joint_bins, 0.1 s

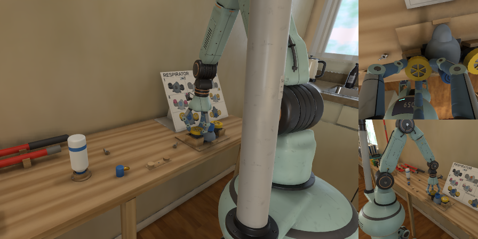R joints 17 17 130 7 26 105, 328 -103 72, 0 1 -100, -61 -79 0, 51, tips 0 -33 146, 29 17 146, -29 18 145. Torso joints 254. Base. Camera -208 497 438, 68 -62 -38, -65 -76 8

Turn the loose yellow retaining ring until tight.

128 127 128 128 129 128 93 128 124 129 133 131 129 124 131 129 128 128 128 128
